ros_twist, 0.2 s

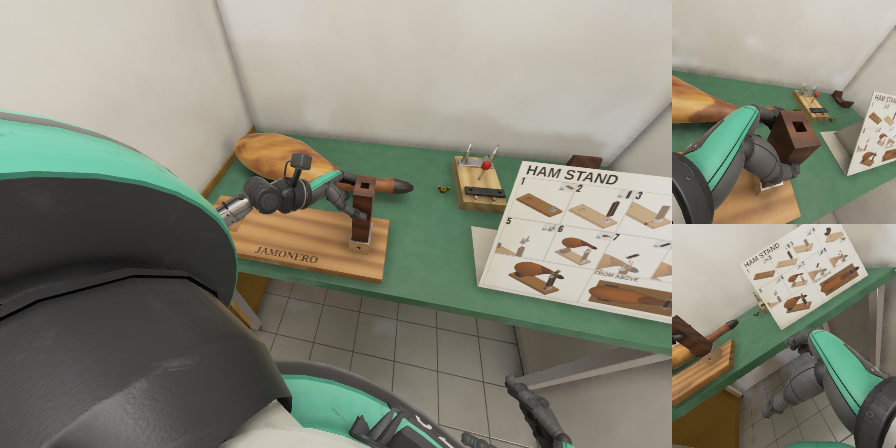R 241 -120 98, 24 86 -45, 97 -26 0, 96, tips 15 -12 123, 21 106 124, 4 106 125, -13 107 122, -28 104 102. L 421 246 184, 35 -76 -55, -91 -42 0, 54, tips 15 -12 125, 24 -81 126, 6 -81 125, -10 -43 56, -22 -42 51. Base. Head 37 49. Camera 82 48 599, 48 40 -78, 61 -79 -3

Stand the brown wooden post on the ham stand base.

right_twist: {linear: {x: 0.000, y: 0.000, z: 0.000}, angular: {x: 0.00, y: 0.00, z: 0.00}}
right_gripper: {position: 0.096}
right_thumb: {thumb_x: 0.000, thumb_y: 0.000, thumb_z: 0.000}
right_index: {index_x: 0.000, index_y: 0.000, index_z: 0.000}
right_middle: {middle_x: 0.000, middle_y: 0.000, middle_z: 0.000}
right_ring: {ring_x: 0.000, ring_y: 0.000, ring_z: 0.000}
right_little: {little_x: 0.000, little_y: 0.000, little_z: 0.000}
left_twist: {linear: {x: -0.002, y: 0.003, z: -0.025}, angular: {x: 0.00, y: 0.00, z: 0.00}}
left_gripper: {position: 0.039}
left_thumb: {thumb_x: 0.000, thumb_y: 0.000, thumb_z: 0.000}
left_index: {index_x: 0.000, index_y: 0.000, index_z: 0.000}
left_middle: {middle_x: 0.000, middle_y: 0.000, middle_z: 0.000}
left_ring: {ring_x: 0.000, ring_y: 0.000, ring_z: 0.000}
left_little: {little_x: 0.000, little_y: 0.000, little_z: 0.000}
cmd_vel: {linear: {x: 0.000, y: 0.000}, angular: {z: 0.00}}
head: {pan: 0.00, tilt: 0.00}
